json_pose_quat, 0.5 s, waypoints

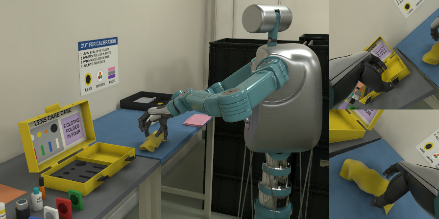R 567 8 863, 7 -1 -100, 98 -17 7, 80, tips 15 -1 124, 22 95 125, 4 94 125. L 518 274 976, 34 -3 -94, -94 8 -34, 44, tips 15 -17 125, 21 -77 125, 4 -77 126. Base. Camera 116 1692 1462, 23 -94 -26, -97 -24 1
{"right": {"position": [0.567, 0.008, 0.863], "rotation": [0.025, 0.764, 0.644, 0.024], "gripper": 0.080, "thumb": [0.015, -0.001, 0.124], "index": [0.022, 0.095, 0.125], "middle": [0.004, 0.094, 0.125]}, "left": {"position": [0.518, 0.274, 0.976], "rotation": [0.115, -0.666, 0.726, -0.127], "gripper": 0.044, "thumb": [0.015, -0.017, 0.125], "index": [0.021, -0.077, 0.125], "middle": [0.004, -0.077, 0.126]}, "base": [0.000, 0.000, 0.000]}

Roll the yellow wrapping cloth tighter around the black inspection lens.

{"right": {"position": [0.565, -0.006, 0.891], "rotation": [0.002, 0.761, 0.646, 0.056], "gripper": 0.085, "thumb": [0.015, -0.004, 0.124], "index": [0.021, 0.096, 0.125], "middle": [0.004, 0.097, 0.125]}, "left": {"position": [0.518, 0.274, 0.977], "gripper": 0.045, "index": [0.021, -0.076, 0.125], "middle": [0.004, -0.076, 0.125]}}
